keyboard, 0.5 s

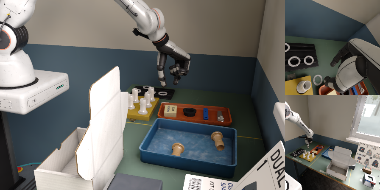R 119 377 1122, -2 100 -2, 82 3 57, 22, tips 22 36 176, 22 97 178, 9 61 105, -14 57 94, -31 56 85. Base. Camera 478, 0 36 93, 100 0 0

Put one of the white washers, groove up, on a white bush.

> f1 z49 thumb -1 -38 1 index 0 39 2
